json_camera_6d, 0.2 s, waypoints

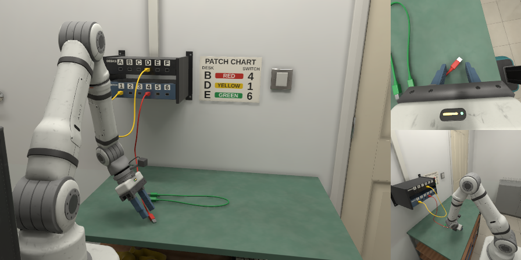R -156 262 1075, 53 85 6, -25 22 -94, 46. Base. Camera 1380, 1 -97 -25
{"arm": {"position": [-0.156, 0.262, 1.075], "rotation": [0.812, -0.485, -0.325, -0.245, 0.222, -0.944], "gripper": 0.046}, "base": [0.000, 0.000, 0.000]}

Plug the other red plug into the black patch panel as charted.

{"arm": {"position": [-0.154, 0.270, 1.076], "rotation": [0.814, -0.482, -0.325, -0.242, 0.227, -0.943], "gripper": 0.046}, "base": [0.000, 0.000, 0.000]}
